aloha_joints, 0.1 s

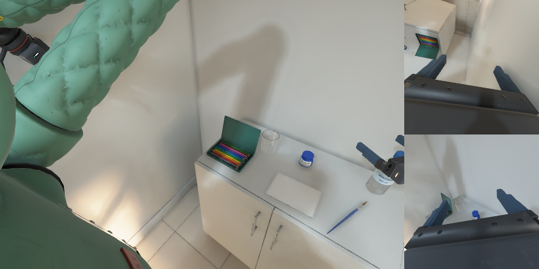R joints 17 40 -6 115 -93 44 -34, 788 -286 320, 66 75 -10, 75 -66 2, 110. L joints 121 -12 80 143 -101 -90 50, 340 568 484, 42 4 -91, -4 100 3, 110. Torso joints 745. Camera 154 -196 764, 55 51 -66, 64 -77 -6
[2.118, -0.213, 1.397, 2.491, -1.762, -1.579, 0.876, 1.00, 0.301, 0.700, -0.098, 2.005, -1.632, 0.767, -0.586, 1.00, 0.745]

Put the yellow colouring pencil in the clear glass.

[2.117, -0.213, 1.397, 2.492, -1.762, -1.578, 0.875, 0.96, 0.302, 0.700, -0.099, 2.004, -1.633, 0.767, -0.584, 1.00, 0.745]
